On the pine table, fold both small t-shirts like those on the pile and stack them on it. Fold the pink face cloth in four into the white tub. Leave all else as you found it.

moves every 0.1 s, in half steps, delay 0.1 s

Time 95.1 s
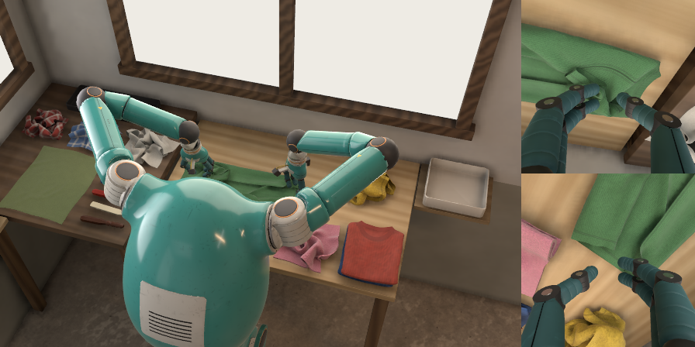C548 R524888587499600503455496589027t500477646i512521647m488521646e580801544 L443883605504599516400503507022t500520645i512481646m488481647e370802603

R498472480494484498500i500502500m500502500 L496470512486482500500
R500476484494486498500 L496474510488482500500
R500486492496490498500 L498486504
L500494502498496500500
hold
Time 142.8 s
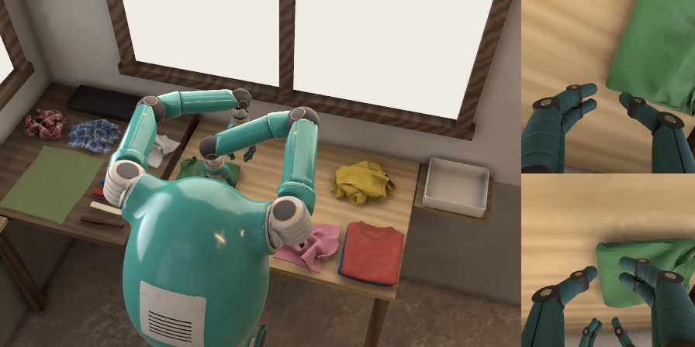C548 R462888589504599517404499530028t500477645i512522646m488522646e528801575 L477891626494598483400493499028t500523646i512478647m488478647e410820610

R510506502502500506500 L500502488500514504500
R508510502502500506500 L498504486500514504500
R508510502502500506500 L496506486500514504500
R510510504502500506500 L496504486500516504500
R510510504502500506500 L498504486500516504500
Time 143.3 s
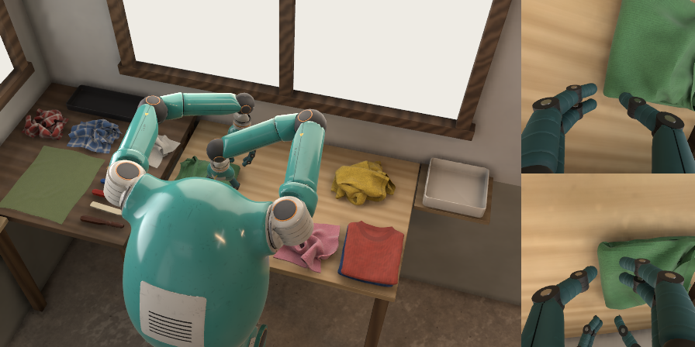C548 R464891589499598518405493530028t500477645i512522646m488522646e533803574 L476892622488598485401490513028t500523646i512478647m488478647e412820610

R510510502502500506500 L498504486500514504500
R508508502502500506500 L498504488500514504500
R506506502502500506500e514500496 L498504490500516504500
R506506502502500506500 L500502492500514502500
L500502496500508502500
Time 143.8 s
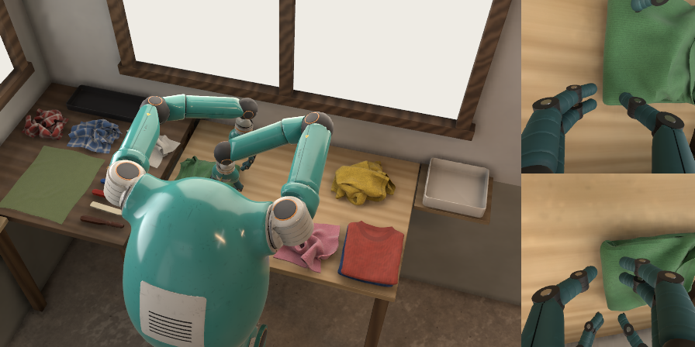C548 R466893590492598521405486529028t500477645i512522646m488522646e538805573 L475893619482598487405486528028t500523646i512478647m488478647e414820610

hold
L500500500
hold
R500500500
R500506500 L500504500
R500512500 L498510500
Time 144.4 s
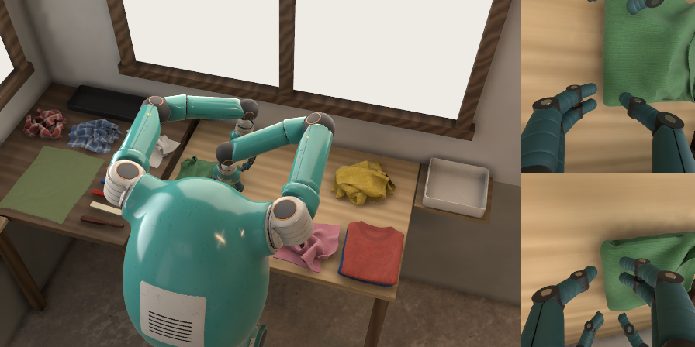C548 R466894590492598521405486529028t500477645i512522646m488522646e539805573 L475893619481597488405486529028t500523646i512478647m488478647e414820610

R498516500 L498518500
R498518502 L498520500
R498522502 L498520502
R498524502 L498522502
R498524502 L498522500
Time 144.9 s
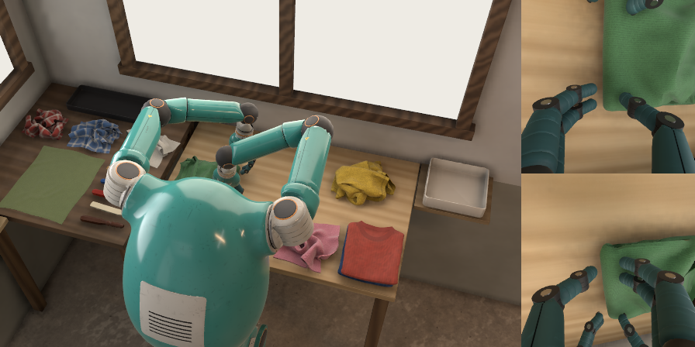C548 R466898590492598520405486529028t500477645i512522646m488522646e538808574 L475898619482597488405486529028t500523646i512478647m488478647e414823610

R498522500 L498520500
R498518500 L498516502
R500514502 L498514502
hold
R502506500i500500501
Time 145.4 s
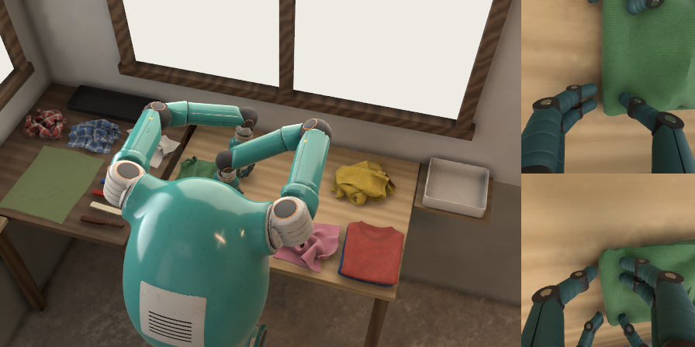C548 R465902591491597521405486529027t500477645i512522646m488521646e537812574 L474902619481597488405486529028t500523646i512478647m488478647e414825609

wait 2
R500506500t500502500i500498501m500499501 Lt500498500i500503500m500503500
Rt500504499i500498500m500498500 L498502500t500496499i500503499m500503499
R500506500t500503500i500498501m500498500 Lt500497500i500503500m500503500
R500506500t500504499i500497500m500497499 Lt500495498i500504499m500504499
Rt500510496i500492498m500492497 Lt500488496i500509498m500509498
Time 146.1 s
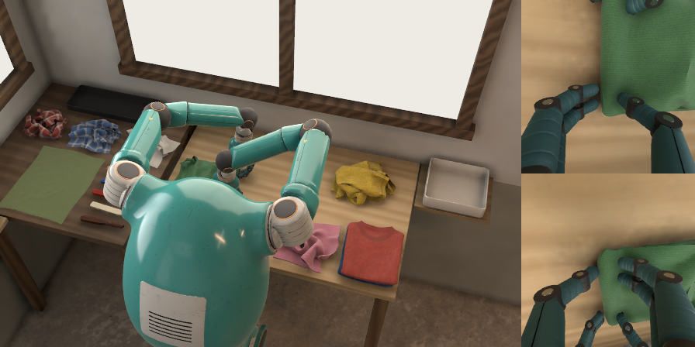C548 R465902591491597521405485529023t500480645i512520646m488520646e537812574 L474903619481597488405486529023t500520645i512480646m488480646e414826609

R502506500t500517493i500487496m500487496 L500500502t500499500i500501500m500501500
Rt500514495i500489497 Lt500495499i500504499m500503499
Rt500511496i500489497m500490497 Lt500493498i500506498m500506498
Rt500509497i500490498m500491498 L498500500t500489496i500509497m500509497
R502506500t500511496i500489497m500490497 Lt500488495i500510497m500510497
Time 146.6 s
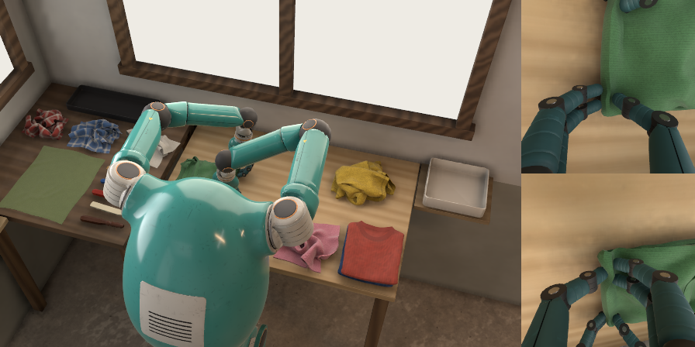C548 R465902591491597521405485529004t500491641i512513644m488511644e537812574 L474903619481597488405486529009t500513643i512486645m488486645e414826609

Rt500513494i500487496m500488496 L498500502t500485493i500512496m500512496
R502506500t500514493i500486495m500487495 L498500502t500485493i500512496m500512496
R500506500 Li500512495m500512495
Rt500514493m500487495 Lt500484492i500513495m500513495
L498502502
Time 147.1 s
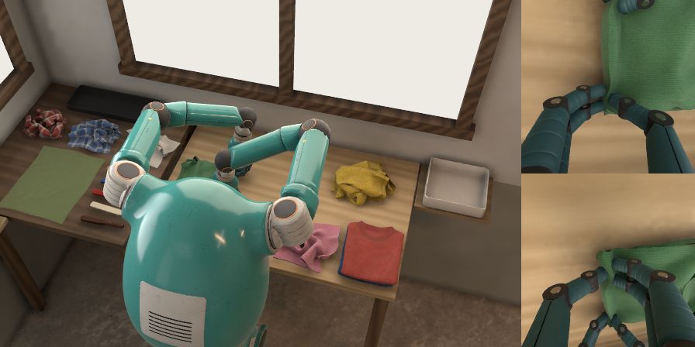C548 R464902591491597521405485529001t500492642i512511644m488510644e536812574 L473902619482597488405486529001t500508642i512490645m488490644e414826610

hold
Ri500487495m500487494 Li500514494
Rt500515492 Lm500514494
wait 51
R500496500498500496500 L498492500498500496500
R498486500498500494500 L496482502498500494500
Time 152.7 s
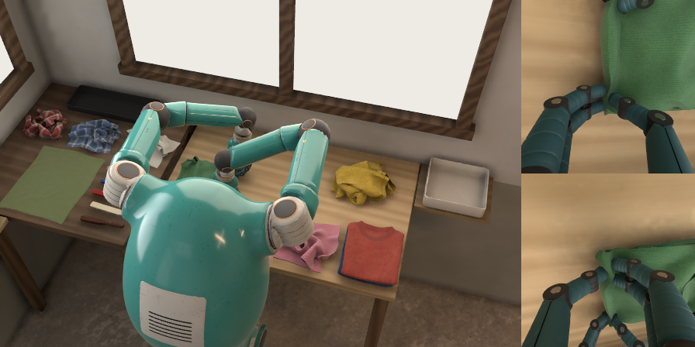C548 R464902591492597521405486529001t500492642i512511644m488510645e536812574 L473902619482598487405486529001t500508643i512490645m488490645e413826610

R496476500498500492500 L496472502498500494500t500483491e482480504
R496468498498500492500i500487495 L498468500498500494500e482476504
R496462500498500492500 L496464500498500492500
R496460500498500494500m500486494e484466500 L496462500498500492500
R494458502498500494500 L496460502498500494500
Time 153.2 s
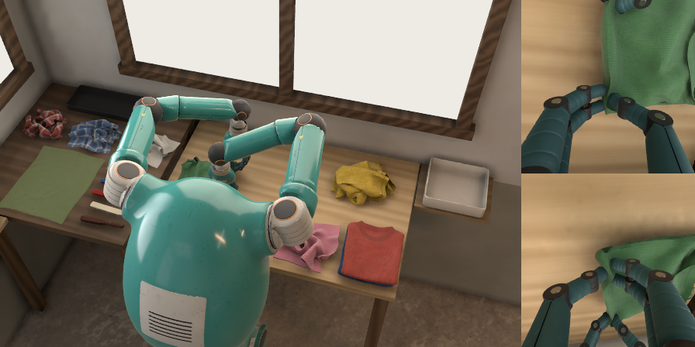C548 R463894591498598519405493529001t500492642i512510644m488510645e533807575 L472894619488598486405493529001t500508643i512490645m488490645e408821611

R496460500496500492500 L496460502498500494500
R494460500496500492500i500487495 L494460502496502492500
R492456502498500490500 L492458504496500490500
R490456502496500490500t500516492 L492456504496500490500
R488454504496500490500 L492454502496500490500
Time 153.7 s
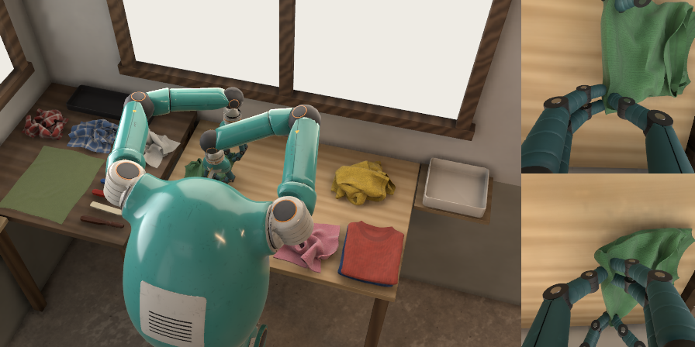C548 R462883592506598517404501529000t500492642i512509645m488509645e528799575 L471883620496599483404501529001t500508643i512490645m488490645e402816611

R490454504496500490500 L492454504498500490500
R490454504498500490500i500487494m500486494 L490454504498500490500
R490454502498500490500 L490454504496500492500
R490452502496500490500t500517491e474468494 L490454502496500492500
R492454504496502490500e476466492 L492454504496500490500
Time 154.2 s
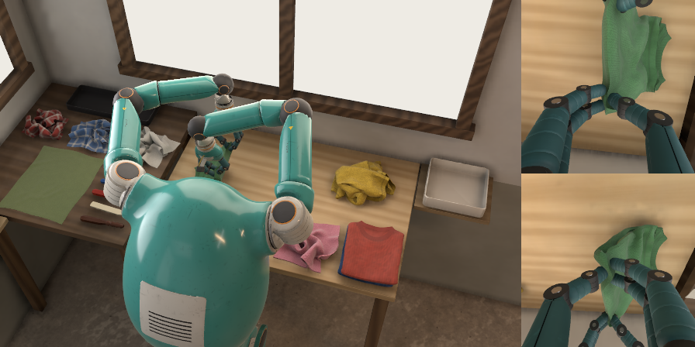C548 R459870593515598514405510529000t500492643i512509645m488509645e522792574 L469870621504598481405510529001t500508643i512490645m488490645e395812611

R494454504498500490500 L492454504496500490500
R496454502498498490500 L492452504498498490500
R500454502496496490500i500486494 L492454504498496490500e480478496
R500452504498494490500 L492452506498494490500e478476494
R500450502498492490500 L492450506498494490500
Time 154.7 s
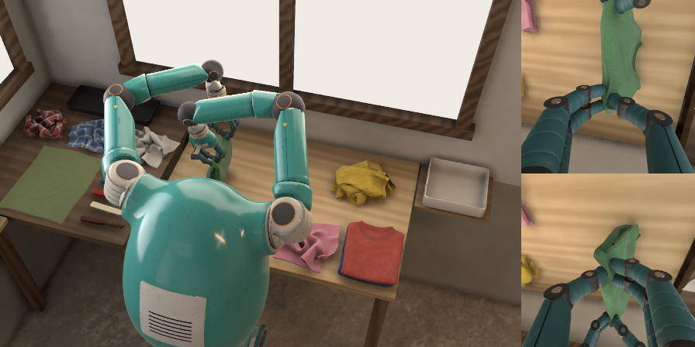C548 R459856594524596511406520526000t500492643i512509645m488509645e516783571 L466856622515596478406521526001t500508643i512490645m488490645e387806609

R500448502498494490500 L492448504496494490500
R500452504498494490500m500486494 L494450504496494490500
R500452504498494490500 L494452506498494490500
R502454504498494490500 L494454506498494490500
R502458504498494490500m500486494 L494458506498494490500
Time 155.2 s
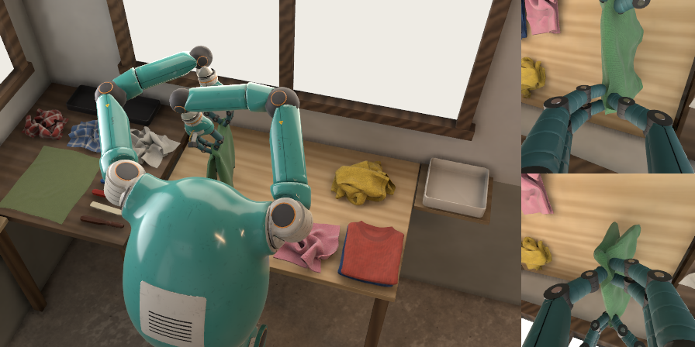C548 R459844594531594511406528521000t500492643i512509645m488509645e512778569 L465844623524594477407529521001t500508643i512490645m488490645e383802608

R500462502498494490500 L494462504498494490500
R498468502498494490500 L496468504498494490500
R498476502498494490500 L496476504496494492500
R500486500 L498488502
Re494492496 L498496500500498498500
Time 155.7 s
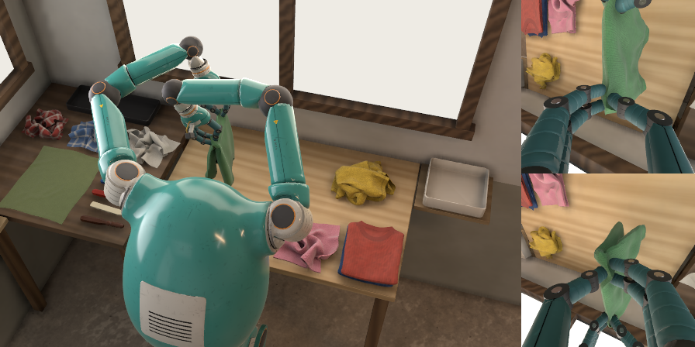C548 R459835595539592511408537515000t500492643i512509645m488509645e508774567 L464835625533591477408537515001t500508643i512490645m488490645e379800606

R502500500
L500500500
hold
hold
hold
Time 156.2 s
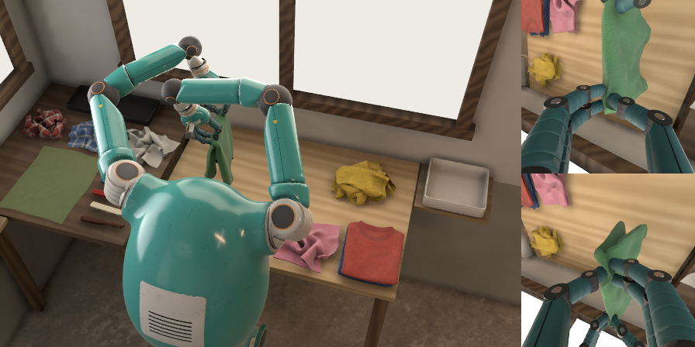C548 R459835595539591511408537515000t500492643i512509645m488509645e507773567 L464835624534591477408537515001t500508643i512490645m488490645e379800606

hold
hold
hold
hold
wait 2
R506500504500488496500 L502500502500490498500
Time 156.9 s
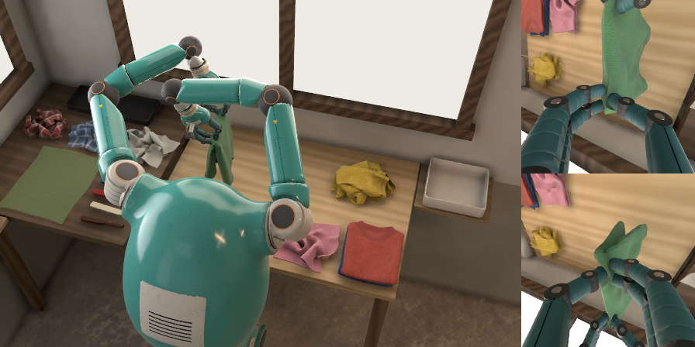C548 R459835595539591511408537515000t500492643i512509645m488509645e507773567 L464835624534591477408537515001t500508643i512490645m488490645e379800606

R514498508502478494500 L504498502502478494500e480492492
R520498510504474494500 L504498502504472494500
R524498512504472494500 L506498502504472494500
R526498514504472494500m500486494 L508498504504474494500
R530498518504474494500 L510498504504474494500
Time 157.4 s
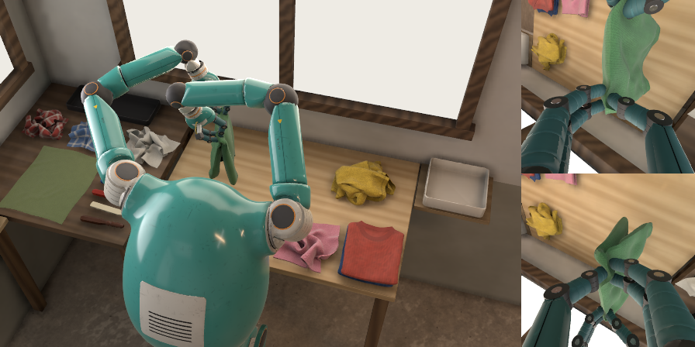C548 R464835598540589522409541497000t500492643i512509645m488508645e511772567 L465835625542590487409541497000t500507642i512490645m488490645e374799604

R532498518504474492500 L510498504504472494500
R534496520504472492500e534490494 L510498504504472492500
R536496522504472494500e540486490 L510496506504474492500m500514494
R538496522504474494500e544492492 L512496508504474494500
R540498522504474494500 L514498506504472494500i500515494
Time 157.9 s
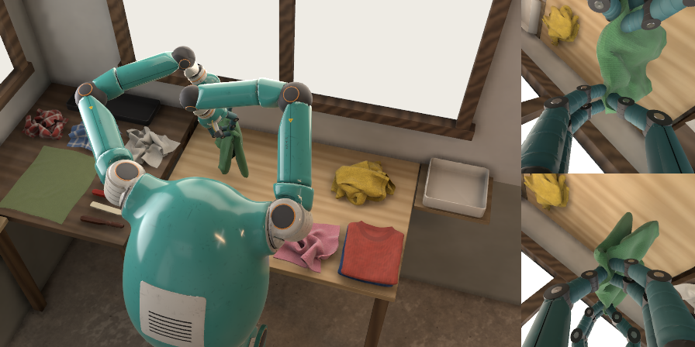C548 R473834604538586535415547476000t500492643i512509645m488508645e521770565 L468834627548587502415547476000t500507642i512490645m488490645e370798602

R542496524504474494500 L512496506504472494500
R542498524504472494500 L512498506504474494500
R542496524504472494500 L514496508504474494500i500515493m500514494
R542496524504474494500 L514496508504472494500t500484492
R542496526506474494500 L514496506504472494500
